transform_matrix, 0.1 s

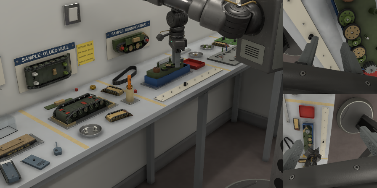R 457 -77 507, 0 0 -100, -79 -61 0, 110. L 438 248 104, 0 0 -100, 95 -32 0, 44. Base. Camera -904 1157 694, 80 -43 -42, -48 -88 -2
right matrix: 0.612 -0.791 0.003 0.457 -0.791 -0.612 -0.001 -0.077 0.002 -0.002 -1.000 0.507; gripper: 0.110
left matrix: 0.324 0.946 0.005 0.438 0.946 -0.324 -0.001 0.248 0.001 0.005 -1.000 0.104; gripper: 0.044
base: 0.000 0.000 0.000

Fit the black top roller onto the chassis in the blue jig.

left matrix: 0.573 0.820 0.000 0.420 0.820 -0.573 -0.002 0.242 -0.002 0.002 -1.000 0.090
